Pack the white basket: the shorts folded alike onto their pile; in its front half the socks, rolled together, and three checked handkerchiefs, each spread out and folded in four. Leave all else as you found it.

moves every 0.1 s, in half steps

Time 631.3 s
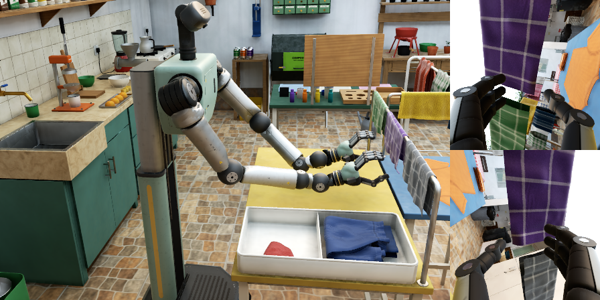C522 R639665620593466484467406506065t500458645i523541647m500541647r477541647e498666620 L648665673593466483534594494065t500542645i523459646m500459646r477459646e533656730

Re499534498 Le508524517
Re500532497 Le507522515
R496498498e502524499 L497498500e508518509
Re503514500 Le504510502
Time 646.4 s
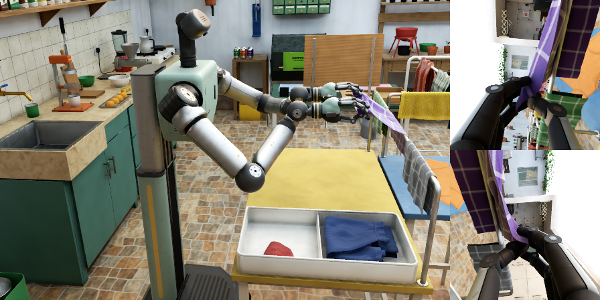C522 R619609621599496483496400501000t500492646i523496645m500509649r477496644e515651576 L629608677598496483504600499000t500503645i523501645m500488649r477501645e542642761

R490452503502500509500 L490452500502500509500e512484498
R491450502502500509500 L489450499502502509500
R490450500502500509500 L490450500502500509500
R490450500502500509500 L489452499502500509500
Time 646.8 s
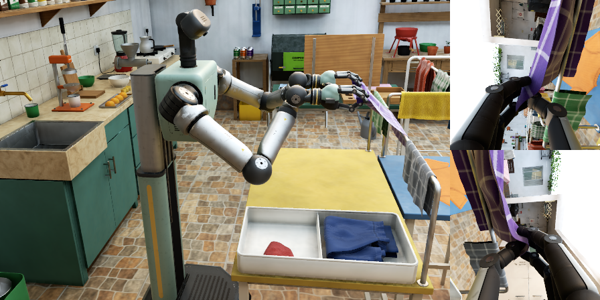C522 R617599622599503484503400500000t500492646i523496645m500509649r477496644e521645578 L627598677598503483497600500000t500503645i523501645m500488649r477501645e544640759

R490448500502500509500e533442494 L489450499502500509500
R490448500502502509500 L492450499502500509500
R490450500502502509500 L493450498502500509500
R490450500502500509500 L494450499502500509500
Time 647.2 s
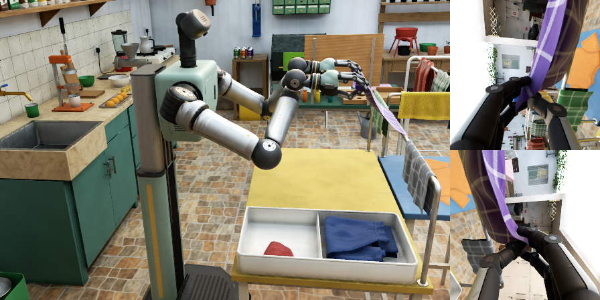C522 R616588622598510483510400498000t500492646i523496645m500509649r477496644e529629575 L626588677598510483490599502000t500503645i523501645m500488649r477501645e545646745

R491450502502500509500 L494452502502500509500
R491450502502500509500 L493450501501500507500
R493452503502500509500 L494450499501500507500
R494472502 L497470500
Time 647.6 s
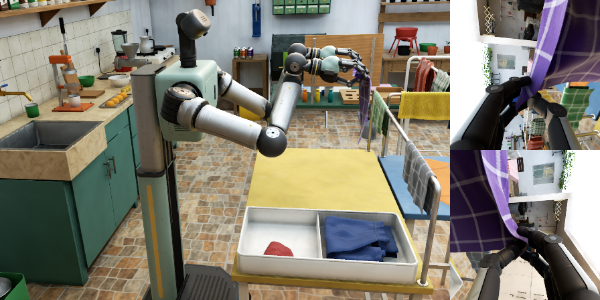C522 R615578622597517483516401497000t500492646i523496645m500509649r477496644e532619576 L625578677597517483483599503000t500503645i523501645m500488649r477501645e549644730

L497488500
R496498501
hold
hold
